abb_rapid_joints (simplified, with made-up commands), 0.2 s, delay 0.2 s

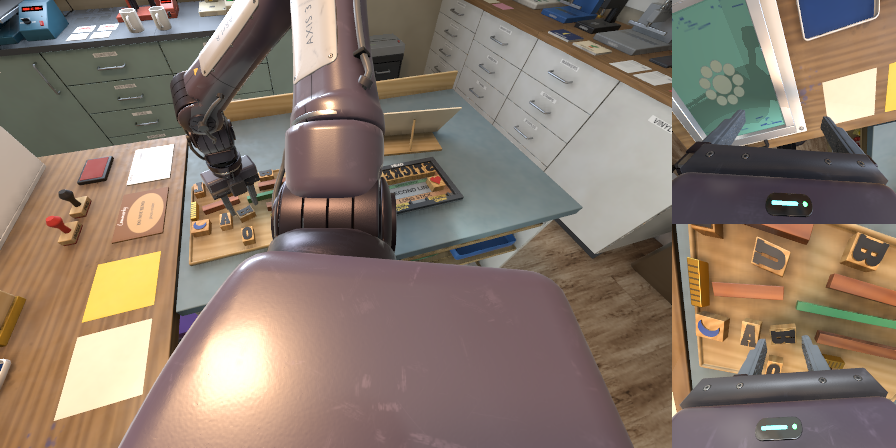R joints -6 126 -29 115 -43 18 -15, 334 -491 915, 0 0 -100, -76 -65 0, 50. L joints 121 18 -115 90 -76 29 160, 507 70 1037, 0 0 -100, 0 -100 0, 110. Torso joints 721. Base. Head -85 53. Camera 62 -76 1424, 5 -59 -80, -100 -9 0
T_ROB_R: MoveAbsJ [-6.3,125.8,-29.3,115.0,-43.0,18.3,-15.3], v10, fine, tool0;
T_ROB_R: g_MoveTo 50.1;
T_ROB_L: MoveAbsJ [121.1,17.8,-114.7,90.2,-75.6,29.3,159.7], v10, fine, tool0;
T_ROB_L: g_MoveTo 110.0;
Set_torso [721.2];
Set_base [0.0,0.0,0.0];
Set_head [-84.9,53.3];

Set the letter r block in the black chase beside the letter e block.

T_ROB_R: MoveAbsJ [-8.9,123.4,-28.7,113.8,-42.2,16.6,-15.8], v80, fine, tool0;
Set_base [-0.1,0.1,0.0];
Set_head [-84.8,53.3];
